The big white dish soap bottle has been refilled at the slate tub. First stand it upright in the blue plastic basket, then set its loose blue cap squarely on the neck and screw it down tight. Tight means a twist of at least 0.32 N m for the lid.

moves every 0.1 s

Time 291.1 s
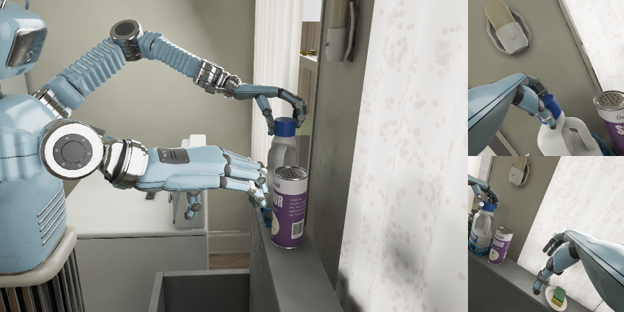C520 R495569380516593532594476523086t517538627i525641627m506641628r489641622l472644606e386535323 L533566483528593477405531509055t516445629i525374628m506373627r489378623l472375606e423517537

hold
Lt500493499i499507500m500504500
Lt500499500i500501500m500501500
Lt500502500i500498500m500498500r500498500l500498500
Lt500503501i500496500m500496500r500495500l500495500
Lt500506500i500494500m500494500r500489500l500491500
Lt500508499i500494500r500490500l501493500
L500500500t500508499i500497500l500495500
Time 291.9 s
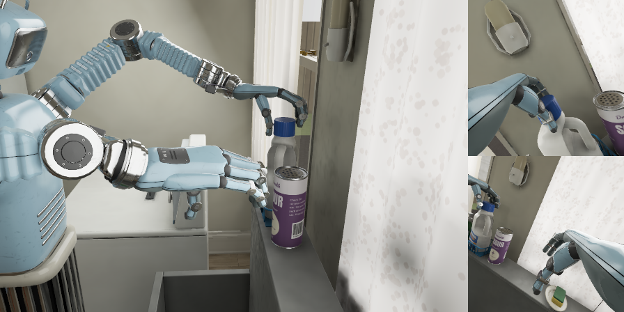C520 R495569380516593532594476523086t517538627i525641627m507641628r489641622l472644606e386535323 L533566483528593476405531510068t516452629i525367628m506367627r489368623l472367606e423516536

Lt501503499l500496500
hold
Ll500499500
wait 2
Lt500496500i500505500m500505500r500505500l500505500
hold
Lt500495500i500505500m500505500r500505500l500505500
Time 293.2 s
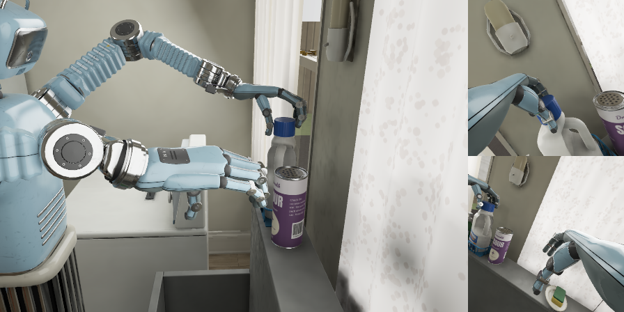C520 R495569380516593532594476523086t517538627i525641627m506641628r489641622l472644606e386535323 L533566483528593476405530510062t516451628i525373628m507373627r489377623l472375606e423516536

Lt500481500i499511500m500506500
hold
Lt500485499i499514499m500509499r500502500l500502500
hold
L500500501
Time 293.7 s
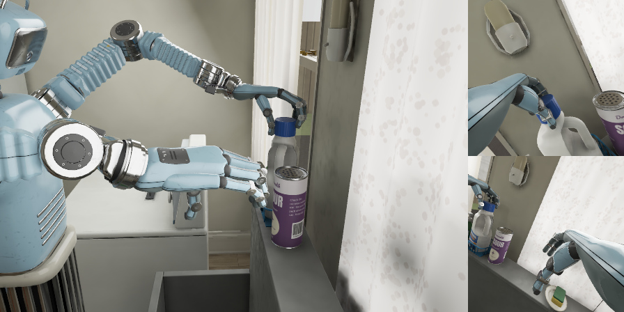C520 R495569380516593532594476523086t517538627i525641627m506641628r489641622l472644606e386535323 L533566483528593476405531510055t516444628i525374628m506373627r489379623l472377606e423517537

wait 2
Lt500493500i500508500m500505500
Lt500499500i500501500m500501500
Lt500502500i500498500m500498500r500498500l500498500
Lt500504500i500496500m500496500r500495500l500495500
Lt500507500i500494500m500494500r500488500l500490500
Lt500509500i500494500m500495500l501492500
Lt500508499i500497500m500498500l501494500
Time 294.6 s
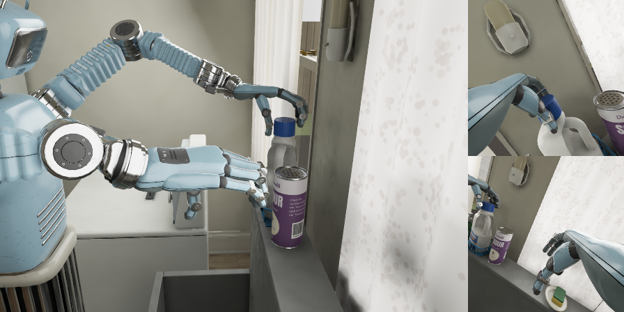C520 R495569380516593532594476523086t517538627i525641627m506641628r489641622l472644606e386535323 L533566483528593476405531510071t516454629i525366628m507366628r489367623l473367606e423517537

L500500500t500504499l500496500
Lt500500499i500501500r500499500
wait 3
Lt500495500i500504500m500504500r500504500l500504500
Lm500505500r500505500l500505500
Lt500495500i500505500m500505500
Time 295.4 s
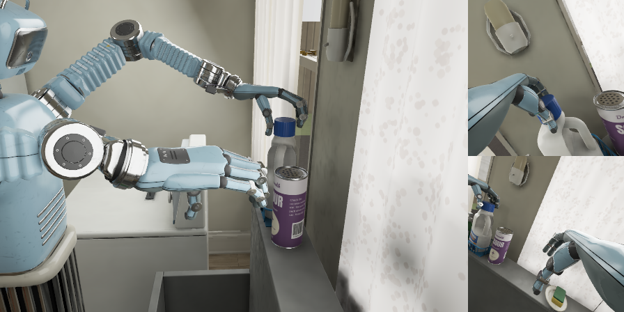C520 R495569380516593532594476523086t517538627i525641627m506641628r489641622l472644606e386535323 L533566483528593476405530510065t516451628i525370628m507369628r489369623l472367607e423517536

Lt500501500i500505500m500505500r500505500l500504500
Li500505500m500505500r500505500l500504500
Li500499500m500505500r500505500l500505500
Lt500493501i500502500m500500499
Lt500486500i499506500m500501499r500502500
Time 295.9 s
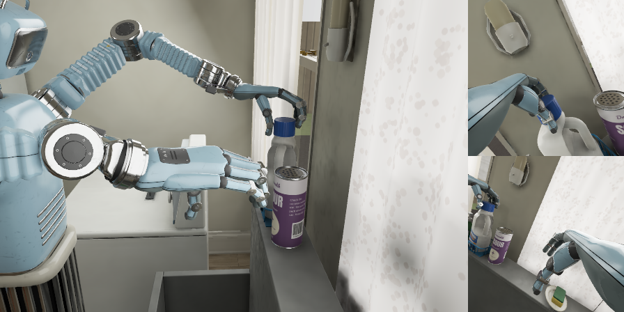C520 R496569380516593532594476523086t517538627i525641627m506641628r489641622l472644606e386535323 L534566483528593476405530510062t516452628i525373628m506374628r489376623l472374606e423517537

Lt500480499i499512499m500504499
Lt500484499m500506499
Lt501485499i499514499m500509499r500502500l500502500
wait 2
Lt500493500i499508500m500505500
Lt500499500i500501500m500501500r500499500l500499500
Lt500502500i500498500m500498500r500497500l500497500
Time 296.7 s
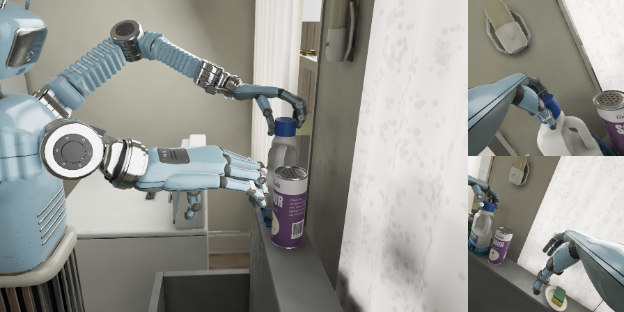C520 R495569380516593532594476523086t517538627i525641627m506641628r489641622l472644606e386535323 L533566483528593476405531510057t516446628i525372628m506372627r489378623l472375606e423517537

Lt500504500i500496500m500496500r500494500l500494500
Lt500508500i500494500m500493500r500488500l500490500
Lt500508500i500494500l501494500
L500501500t500508499i500498500m500498500l500494500
Lt500503499m500501500
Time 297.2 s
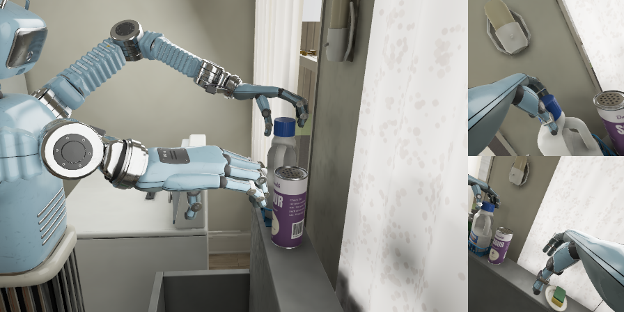C520 R495569380516593532594476523086t517538627i525641627m506641628r489641622l472644606e386535323 L534566483528593476405531510074t516456628i525366628m506365627r489366623l472365607e423517537

hold
Lt500498500
Lt500499500
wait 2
Lt500495500i500505500m500505500r500505500l500504500
hold
Lt500495500i500505500m500505500r500505500l500504500
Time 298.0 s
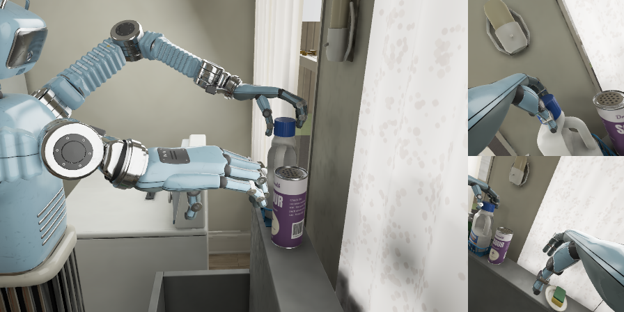C520 R495569380516593532594476523086t517538627i525641627m506641628r489641622l472644606e386535323 L533566483528593476405530510064t516451628i525371628m506371627r489370623l472367607e423517537

Lt500501500i500505500m500505500r500505500l500504499
Li500505500m500505500r500505500l500504500
Li499500500m500501500r500505500l500505500
Lt500492500i499502500l500504500
Lt500485501i499506500m500502500r500502500
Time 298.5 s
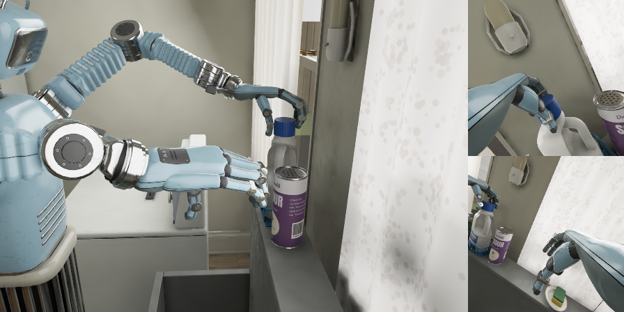C520 R495569380516593532594476523086t517538627i525641627m506641628r489641622l472644606e386535323 L534566483528593476405530510060t516450628i525374628m506373627r489377623l472374606e423517537

Lt501480500i500511500m500505500
Lt501484499m500506499
Li499513499m500508499r500501500l500501500
Lr500502500
L499499500500499500500m500509499
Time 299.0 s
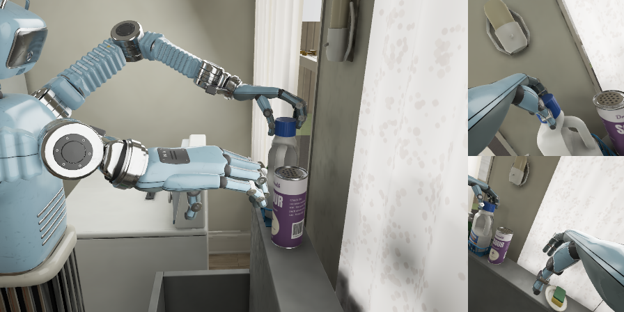C520 R495569380516593532594476523086t517538627i525641627m506641628r489641622l472644606e386535323 L534566483528593476405531509056t516445628i525373628m506373627r489378623l472375606e423517537

hold
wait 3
L500499501
hold
L499499501
hold
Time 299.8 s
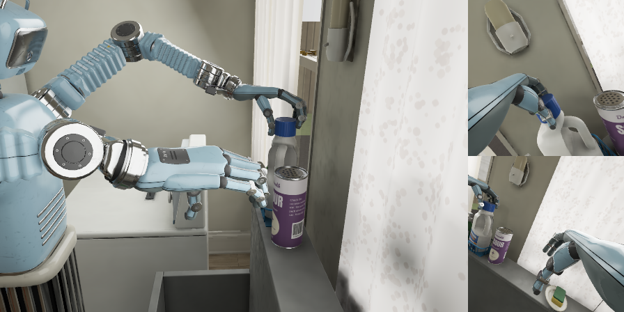C520 R496569380516593532594476523086t517538627i525641627m506641628r489641622l472644606e386535323 L533566483528593477405531509056t516445628i525373628m506373627r489379623l472375606e423517537

hold
Lt501489500i499511500m500507500
Lt500496500i500504500m500503500
Lt500501500i500499500m500499500r500499500l500499500
Lt500503500i500497500m500497500r500497500l500497500
Lt500505500i500495500m500495500r500494500l500494500
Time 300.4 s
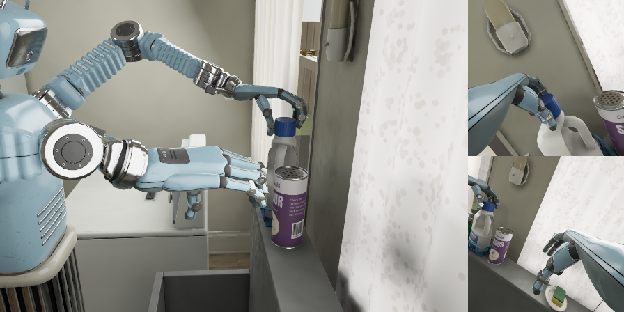C520 R495569380516593532594476523086t517538627i525641627m506641628r489641622l472644606e386535323 L533566483528593477405531509061t516448628i525371628m506370628r489377623l472373606e423517537

Lt500508500i500493500m500493500r500488500l500490500
Lt500509500i500496500m500497500
Lt500506499l500495500
Lt500501499i500501499
hold
hold
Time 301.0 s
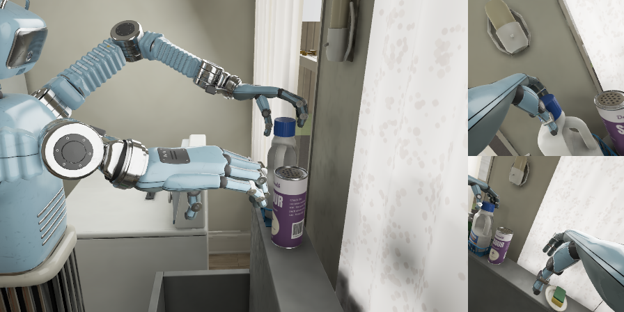C520 R495569380516593532594476523086t517538627i525641627m506641628r489641622l472644606e386535323 L533566484528593477405531509072t516455628i525367627m507366628r489366623l472364606e423517537

Ll501500500
hold
Lt500501500
hold
hold
hold
L500500499
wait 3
Lt500495500i500506500m500505499r500505500l500505500
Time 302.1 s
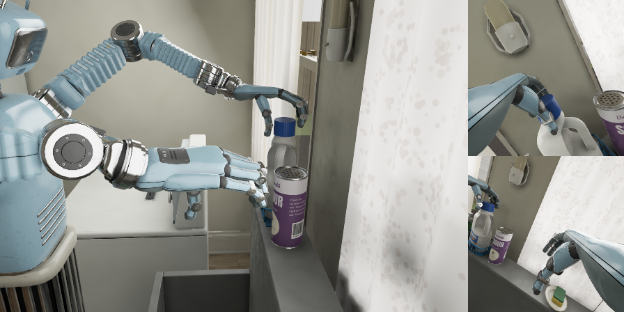C520 R495569380516593532594476523086t517538627i525641627m506641628r489641622l472644606e386535323 L533566483528593477405531509072t516455628i525367627m507366628r489366623l473364606e423517537

hold
Lt500495500i500506501m500505500r500505500l500505500
Lt499500500i500506500m500505500r500505500l500505500
Lt500501500i500501500m500505500r500505500
Lm500501500r500505500l500505500
